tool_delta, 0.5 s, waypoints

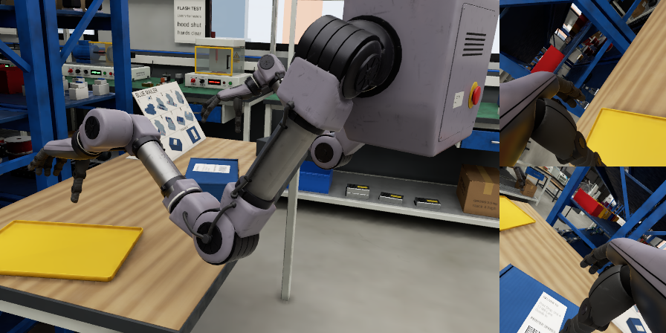R -78 273 1281, -27 96 -2, -96 -27 -3, 94, tips 15 -8 124, 25 101 125, 5 101 125, -16 101 122, -39 97 106. L -407 341 889, -37 93 5, 71 31 -63, 94, tips 15 7 124, 25 -101 125, 5 -101 125, -16 -101 122, -39 -97 106. Base. Camera 498, 1 30 95, 100 -4 0

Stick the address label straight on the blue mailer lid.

done
